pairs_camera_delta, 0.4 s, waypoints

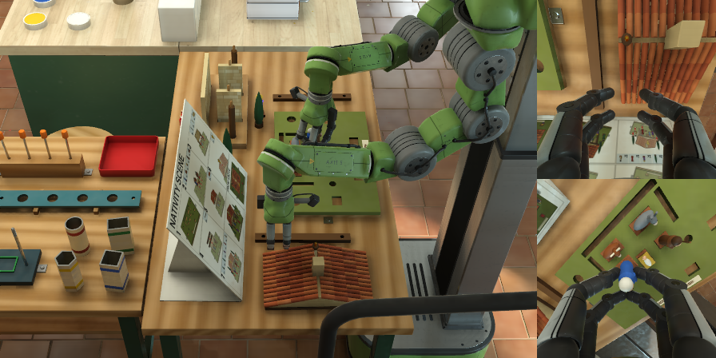R 124 -97 1863, -2 70 72, 65 -54 54, 14, tips 18 -14 147, 18 16 147, -18 6 144, -18 -8 144. L 24 136 1678, 0 71 71, 0 71 -71, 34, tips 18 25 146, 18 -25 146, -18 -25 146, -18 25 146. Base. Camera 1383, 1 -70 -71

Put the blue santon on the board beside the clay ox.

R: position x=+25 y=+46 z=+12 rotation rx=-0.2 ry=+0.3 rz=-0.3 grip=-14 thumb thumb_x=+0 thumb_y=+8 thumb_z=-3 index index_x=+0 index_y=-12 index_z=-4 middle middle_x=+0 middle_y=-2 middle_z=-1 ring ring_x=+0 ring_y=+2 ring_z=-1 | L: position x=+0 y=+0 z=+0 grip=-1 thumb thumb_x=+0 thumb_y=+0 thumb_z=+0 index index_x=+0 index_y=+0 index_z=+0 middle middle_x=+0 middle_y=+0 middle_z=+0 ring ring_x=+0 ring_y=+0 ring_z=+0 | base forward=+0 left=+0 turn_left=+0.0
